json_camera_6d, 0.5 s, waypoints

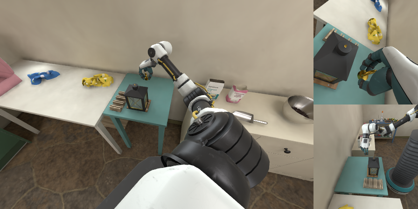R -67 -177 769, 1 62 78, -94 -26 21, 18, tips 15 30 124, 24 63 125, 6 64 125, -10 43 56, -22 42 51. Base. Head -47 51. Camera 719, 0 -62 -78
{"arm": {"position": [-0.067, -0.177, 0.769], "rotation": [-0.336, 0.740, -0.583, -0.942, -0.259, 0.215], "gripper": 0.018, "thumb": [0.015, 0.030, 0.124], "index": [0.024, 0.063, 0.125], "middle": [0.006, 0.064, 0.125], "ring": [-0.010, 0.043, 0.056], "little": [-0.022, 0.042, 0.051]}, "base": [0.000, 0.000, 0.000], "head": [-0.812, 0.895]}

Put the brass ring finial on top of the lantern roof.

{"arm": {"position": [-0.134, -0.149, 0.717], "rotation": [-0.317, 0.742, -0.591, -0.949, -0.249, 0.196], "gripper": 0.003, "thumb": [0.016, 0.044, 0.120], "index": [0.023, 0.056, 0.123], "middle": [0.006, 0.056, 0.122], "ring": [-0.010, 0.043, 0.056], "little": [-0.021, 0.041, 0.051]}, "base": [0.000, 0.000, 0.000], "head": [-0.812, 0.895]}
